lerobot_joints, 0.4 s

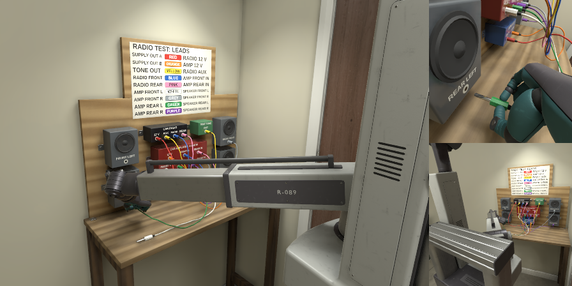R joints -40 82 253 -47 -80 136, 736 386 906, 48 11 -87, 21 -98 0, 0, tips 17 36 105, 19 57 102, 7 33 70, -8 29 64, -17 31 56. Torso joints 679. Base. Camera -273 644 1419, 83 -50 -24, -51 -86 2
{"j1.pos": -40.3, "j2.pos": 81.7, "j3.pos": 252.8, "j4.pos": -46.6, "j5.pos": -80.4, "j6.pos": 135.8, "grip.pos": 0, "thumb_x.pos": 16.5, "thumb_y.pos": 36.1, "thumb_z.pos": 105.0, "index_x.pos": 19.2, "index_y.pos": 57.4, "index_z.pos": 102.3, "middle_x.pos": 6.7, "middle_y.pos": 32.5, "middle_z.pos": 69.6, "ring_x.pos": -7.7, "ring_y.pos": 29.0, "ring_z.pos": 64.0, "little_x.pos": -16.8, "little_y.pos": 30.9, "little_z.pos": 56.1, "t1.pos": 678.9, "forward.pos": 0.0, "left.pos": 0.0, "turn_left.pos": 0.0}

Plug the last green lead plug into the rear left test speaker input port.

{"j1.pos": -40.2, "j2.pos": 81.6, "j3.pos": 256.5, "j4.pos": -46.8, "j5.pos": -80.9, "j6.pos": 136.4, "grip.pos": 0, "thumb_x.pos": 19.4, "thumb_y.pos": 50.4, "thumb_z.pos": 95.8, "index_x.pos": 22.1, "index_y.pos": 45.6, "index_z.pos": 94.5, "middle_x.pos": 6.6, "middle_y.pos": 32.3, "middle_z.pos": 69.9, "ring_x.pos": -7.9, "ring_y.pos": 28.7, "ring_z.pos": 63.2, "little_x.pos": -16.1, "little_y.pos": 30.9, "little_z.pos": 56.8, "t1.pos": 679.0, "forward.pos": 0.0, "left.pos": 0.0, "turn_left.pos": 0.0}
